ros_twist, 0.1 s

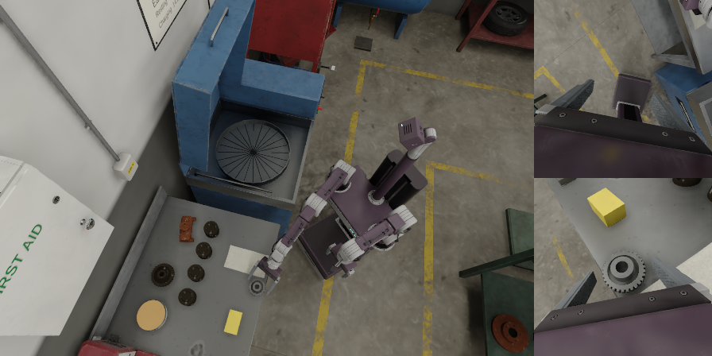R 721 61 892, 66 25 -71, 35 -94 0, 109. L 389 188 1126, 0 0 -100, 0 -100 0, 110. Camera 843 255 2526, -25 -38 -89, -86 51 3

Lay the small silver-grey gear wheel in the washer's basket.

right_twist: {linear: {x: 0.018, y: 0.008, z: -0.028}, angular: {x: -0.02, y: -0.06, z: 0.00}}
right_gripper: {position: 0.109}
left_twist: {linear: {x: 0.000, y: 0.000, z: 0.000}, angular: {x: 0.00, y: 0.00, z: 0.00}}
left_gripper: {position: 0.110}
